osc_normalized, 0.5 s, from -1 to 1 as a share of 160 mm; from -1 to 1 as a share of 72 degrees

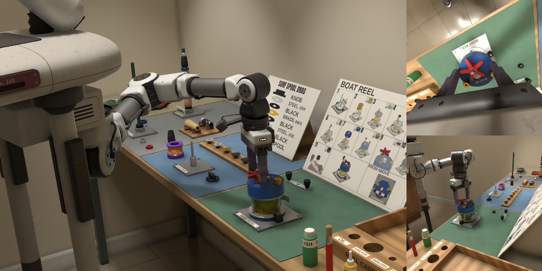R 620 -168 131, -1 1 -100, 45 89 0, 72. Camera -443 -1269 744, 60 74 -31, 76 -65 -8

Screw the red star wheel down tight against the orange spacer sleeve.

[-0.012, 0.002, 0.002, 0.002, 0.000, 0.801, -0.30]
